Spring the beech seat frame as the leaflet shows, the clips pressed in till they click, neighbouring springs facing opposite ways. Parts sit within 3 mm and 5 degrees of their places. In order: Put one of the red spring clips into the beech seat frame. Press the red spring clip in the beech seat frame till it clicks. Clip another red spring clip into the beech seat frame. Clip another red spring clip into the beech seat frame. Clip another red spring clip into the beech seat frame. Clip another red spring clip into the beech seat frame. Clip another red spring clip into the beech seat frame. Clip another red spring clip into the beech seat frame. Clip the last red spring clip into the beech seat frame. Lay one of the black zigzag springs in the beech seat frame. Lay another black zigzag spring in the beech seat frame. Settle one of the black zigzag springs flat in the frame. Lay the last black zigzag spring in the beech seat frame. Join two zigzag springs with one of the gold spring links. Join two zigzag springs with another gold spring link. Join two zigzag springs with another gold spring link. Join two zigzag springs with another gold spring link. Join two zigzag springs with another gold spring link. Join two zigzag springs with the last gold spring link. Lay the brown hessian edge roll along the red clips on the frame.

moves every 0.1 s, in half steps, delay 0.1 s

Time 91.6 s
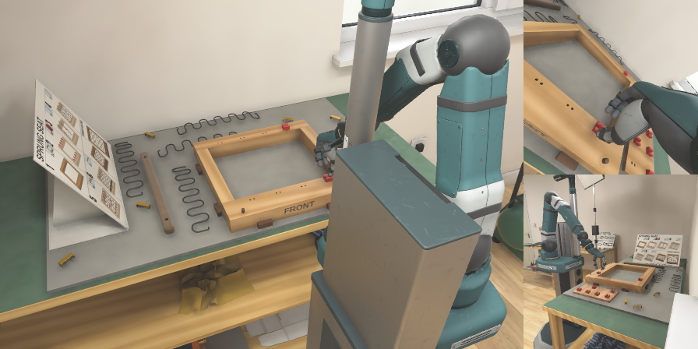C538 R540684495500600500464500593033t515523625i521570625m504571625e576568412

hold
B501500500
B507500500
B520500500
B535500499
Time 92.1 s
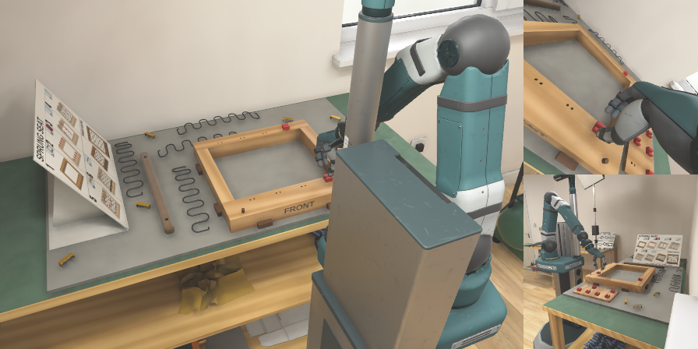C538 R540684495500600500463500593033t515523625i521570625m504571625e577568412

B548500498
B557500498
B563500499
B564500499
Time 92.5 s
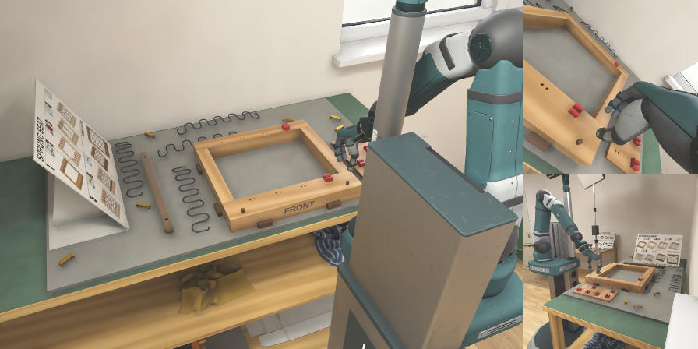C538 R557684501500600500463500593033t515523625i521570625m504571625e594568419

B561500499
B554500500
B543500500
B529500500
